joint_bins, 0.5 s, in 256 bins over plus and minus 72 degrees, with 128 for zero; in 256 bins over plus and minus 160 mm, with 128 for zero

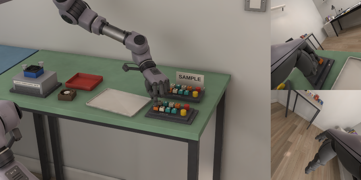R joints 21 22 82 23 -67 -3, 593 -424 190, 0 0 -100, 100 0 0, 96, tips 15 -12 123, 26 105 124, 5 106 125, -16 106 122, -40 102 103. L joints -11 36 83 96 -37 -70, 423 387 45, 29 -24 -93, -81 45 -37, 0, tips 21 -44 81, 21 -49 125, 5 -43 75, -11 -40 66, -27 -38 59. Torso joints 733. Base. Camera 1190 -923 860, -49 75 -45, 84 54 -3

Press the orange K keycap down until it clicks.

128 128 128 128 128 128 255 128 128 128 128 128 128 128 128 128 128 128 128 128 128 128 125 131 139 119 130 142 0 128 128 128 128 128 128 128 128 128 128 128 128 128 128 128 128 128 128 128
